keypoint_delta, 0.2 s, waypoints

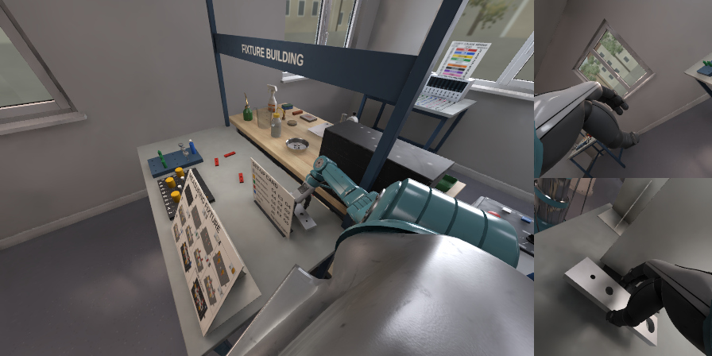R 136 621 507, 0 100 2, -91 1 -41, 46, tips 15 15 124, 24 76 126, 7 76 126. L -534 293 25, -42 83 38, 62 56 -55, 48, tips 15 -15 124, 24 -78 125, 7 -79 126. Base. Head -48 41. Camera 677, 0 65 76, 100 0 0

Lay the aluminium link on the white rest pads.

R484464519488499501513501517t502524495i499487498m499487496 L500500500497498502503503497t500500500i500500500m500500500 B500500500 E500500
